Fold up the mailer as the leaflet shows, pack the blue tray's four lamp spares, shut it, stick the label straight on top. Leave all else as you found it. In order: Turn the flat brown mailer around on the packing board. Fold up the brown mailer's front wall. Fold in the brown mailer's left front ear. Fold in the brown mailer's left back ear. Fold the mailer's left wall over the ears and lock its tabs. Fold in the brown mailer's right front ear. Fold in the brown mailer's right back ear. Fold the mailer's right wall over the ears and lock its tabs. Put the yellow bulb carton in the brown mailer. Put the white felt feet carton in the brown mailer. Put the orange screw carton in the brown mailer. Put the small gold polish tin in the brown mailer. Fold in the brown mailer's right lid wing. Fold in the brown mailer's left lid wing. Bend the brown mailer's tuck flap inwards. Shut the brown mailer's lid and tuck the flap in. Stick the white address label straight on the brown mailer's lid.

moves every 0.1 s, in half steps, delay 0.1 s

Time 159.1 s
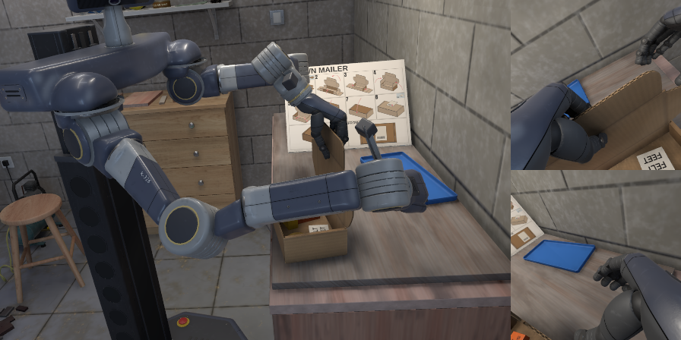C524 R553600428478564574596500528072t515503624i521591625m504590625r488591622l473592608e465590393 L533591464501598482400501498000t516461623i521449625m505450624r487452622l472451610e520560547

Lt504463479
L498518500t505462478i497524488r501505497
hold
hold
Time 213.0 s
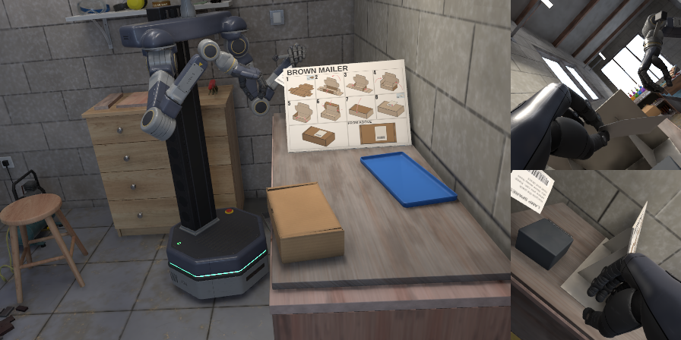C524 R491593619515598514597483515015t515532624i521562626m504562625r487563622l472565609e407602586 L533583685499554416515583553008t520460624i520449623m504425625r487425622l472422609e492634734

Lt501490496i500508496 B501490505
Li500509496 B501486506
Lt502487496 B501482508
Lt502485495 B502477510
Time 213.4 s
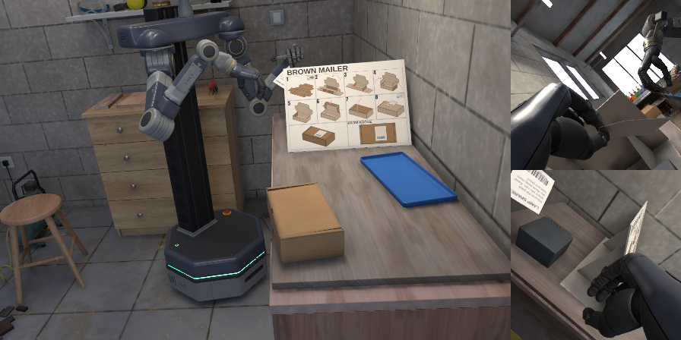C524 R490593616515598514597483516015t515532624i521562626m504562625r487563622l472565609e406602583 L531583683500554416514583553008t520460624i521450623m504425625r487425622l472422609e489634732

B502473511
B502470513
B502467515
B503463517
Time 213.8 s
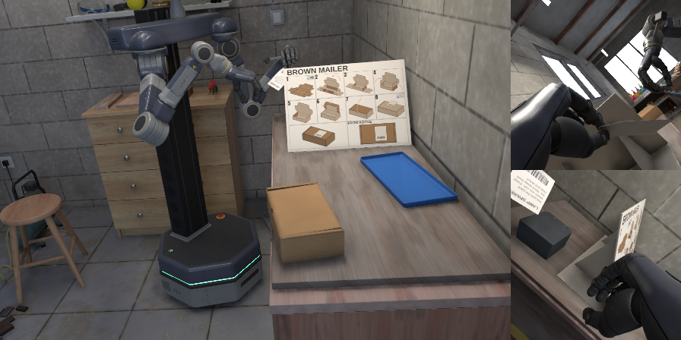C524 R486593609515598514596483520015t515532624i521562626m504562625r487563622l472565609e404602573 L524583677503554416512583554007t520459624i522449623m504425625r487425622l472422609e482634725

B503459518
B504456520
B504453521
B504449522
